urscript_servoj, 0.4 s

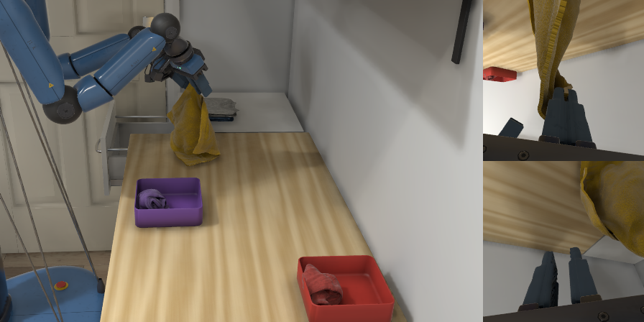R joints -17 15 114 9 -97 -13, 563 -30 1046, 45 30 -84, -56 83 -1, 18. L joints 1 -6 120 34 -66 -50, 535 109 1007, 68 -50 -54, 67 72 18, 3. Torso joints 736. Base. Camera 453 -1630 1590, 13 89 -43, 99 -12 3
servoj([-0.2996, 0.2639, 1.9968, 0.1570, -1.7002, -0.2326]) # right
rq_move(205) # right
servoj([0.0138, -0.1098, 2.0871, 0.5879, -1.1545, -0.8703]) # left
rq_move(248) # left
set_torso([0.736])
set_base([0.000, 0.000, 0.0000])

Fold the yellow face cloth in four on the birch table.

servoj([-0.2379, 0.2660, 1.9840, 0.2629, -1.7055, -0.3659]) # right
rq_move(173) # right
servoj([-0.0123, -0.0975, 2.1233, 0.4951, -1.2097, -0.7449]) # left
rq_move(254) # left
set_base([0.000, 0.000, -0.0005])
